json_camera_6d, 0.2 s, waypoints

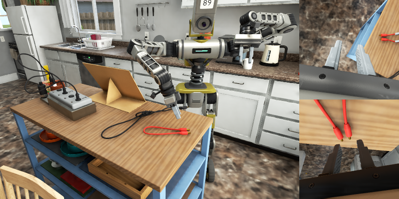R 143 75 974, 41 86 32, 15 -41 90, 31. L 444 -182 903, -14 98 -14, -95 -10 29, 29. Base. Camera 1471, -3 -91 -41
{"right": {"position": [0.143, 0.075, 0.974], "rotation": [-0.902, 0.317, 0.293, 0.149, -0.407, 0.901], "gripper": 0.031}, "left": {"position": [0.444, -0.182, 0.903], "rotation": [-0.273, -0.177, -0.946, -0.951, -0.096, 0.293], "gripper": 0.029}, "base": [0.000, 0.000, 0.000]}

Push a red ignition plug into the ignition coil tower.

{"right": {"position": [0.143, 0.091, 0.981], "rotation": [-0.886, 0.325, 0.332, 0.185, -0.408, 0.894], "gripper": 0.031}, "left": {"position": [0.445, -0.182, 0.903], "rotation": [-0.273, -0.177, -0.946, -0.951, -0.095, 0.293], "gripper": 0.029}, "base": [0.000, 0.000, 0.000]}
